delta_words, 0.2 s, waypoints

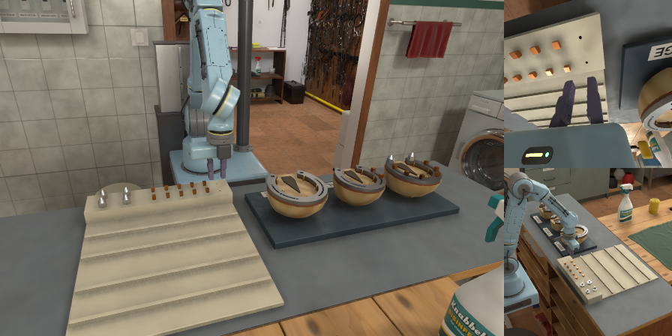R -68 391 768, 0 100 0, 95 0 32, 20. Base. Camera 486, 1 44 90, 100 -3 0

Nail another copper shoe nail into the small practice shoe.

R left 23 down 11 near 2 tipaway 0 B500500500
